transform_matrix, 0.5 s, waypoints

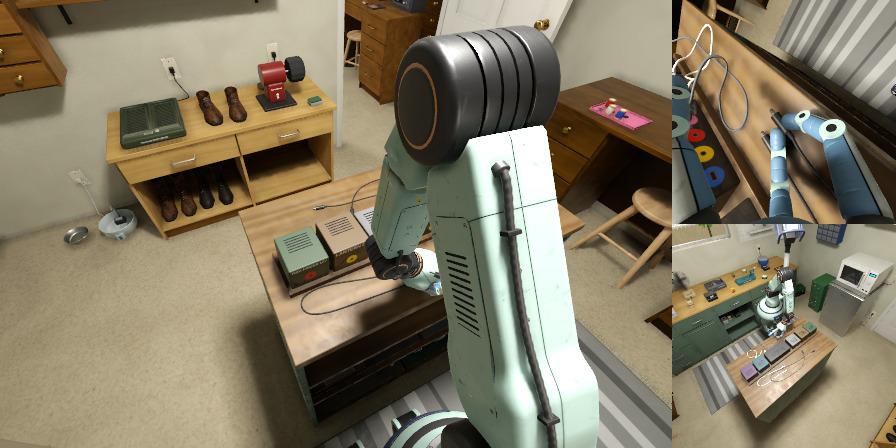R 303 -222 878, -1 -66 -75, -1 75 -66, 69, tips 0 -106 133, 11 -1 143, -10 -3 144. Base. Camera 43 176 1527, 60 -28 -75, -43 -90 0
matrix: -1.000 -0.014 -0.006 0.303 -0.006 0.747 -0.665 -0.222 0.014 -0.665 -0.747 0.878; gripper: 0.069; thumb: 0.000 -0.106 0.133; index: 0.011 -0.001 0.143; middle: -0.010 -0.003 0.144
base: 0.000 0.000 0.000

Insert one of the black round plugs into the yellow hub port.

matrix: -0.979 -0.194 0.060 0.310 -0.194 0.815 -0.546 -0.234 0.057 -0.547 -0.835 0.915; gripper: 0.065; index: -0.007 -0.004 0.133; middle: 0.007 -0.003 0.135
